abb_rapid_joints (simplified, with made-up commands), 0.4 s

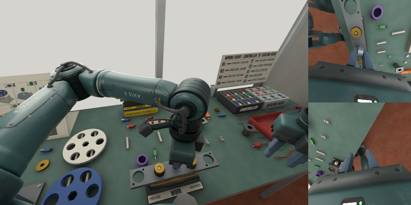R joints 112 70 -104 125 -80 91 77, 362 -280 162, 1 0 -100, -38 -92 -1, 39. L joints 92 15 -84 119 -85 95 -165, 300 -5 150, 0 0 -100, 100 2 0, 16. Torso joints 401. Base. Camera 114 19 483, 78 17 -60, 22 -98 0
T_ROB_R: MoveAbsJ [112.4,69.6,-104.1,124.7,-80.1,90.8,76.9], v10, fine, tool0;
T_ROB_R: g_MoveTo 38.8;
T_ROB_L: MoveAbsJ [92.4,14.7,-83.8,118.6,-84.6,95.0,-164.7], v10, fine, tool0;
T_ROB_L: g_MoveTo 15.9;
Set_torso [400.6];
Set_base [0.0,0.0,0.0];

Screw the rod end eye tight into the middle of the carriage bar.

T_ROB_L: MoveAbsJ [92.3,14.7,-83.9,118.7,-84.7,94.9,-164.6], v10, fine, tool0;
T_ROB_L: g_MoveTo 42.9;
Set_base [-0.2,-0.1,0.0];
